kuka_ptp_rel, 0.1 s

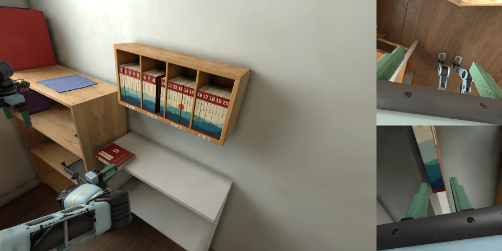R joints 102 24 -117 99 -24 -96 30, 608 -135 14, 99 -16 -1, 1 0 100, 36. L joints 133 48 -83 103 101 -103 56, 505 249 222, 0 0 -100, 0 -100 0, 110. Torso joints 332. Base. Camera 128 -628 685, 82 25 -52, 36 -93 12

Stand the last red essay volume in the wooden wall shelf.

R: PTP_REL {A1 0.23, A2 -0.13, A3 0.36, A4 -1.62, A5 0.31, A6 1.64, A7 0.23}
